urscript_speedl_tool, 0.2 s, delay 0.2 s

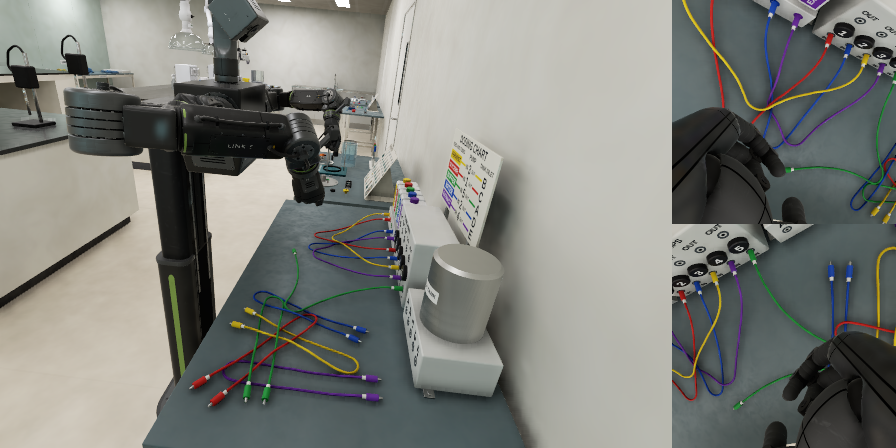R -38 262 782, -19 31 93, 41 89 -22, 10, tips 14 23 90, 15 56 92, 5 37 63, -8 34 55, -18 33 50. L -3 261 1270, -32 32 -89, -44 -88 -16, 10, tips 15 -23 91, 14 -56 92, 5 -36 62, -9 -34 55, -18 -33 50. Base. Camera 628, 4 41 91, 100 -9 0

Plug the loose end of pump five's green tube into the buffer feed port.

speedl(in_tool([0.000, 0.000, 0.000, 0.00, 0.00, 0.00]), a=5) # right
rq_move(222) # right
set_thumb([0.000, 0.000, 0.000]) # right
set_index([0.000, 0.000, 0.000]) # right
set_middle([0.000, 0.000, 0.000]) # right
set_ring([0.000, 0.000, 0.000]) # right
set_little([0.000, 0.000, 0.000]) # right
speedl(in_tool([0.000, 0.000, 0.000, 0.00, 0.00, 0.00]), a=5) # left
rq_move(222) # left
set_thumb([0.000, 0.000, 0.000]) # left
set_index([0.000, 0.000, 0.000]) # left
set_middle([0.000, 0.000, 0.000]) # left
set_ring([0.000, 0.000, 0.000]) # left
set_little([0.000, 0.000, 0.000]) # left
set_base([0.000, 0.270, -0.01])
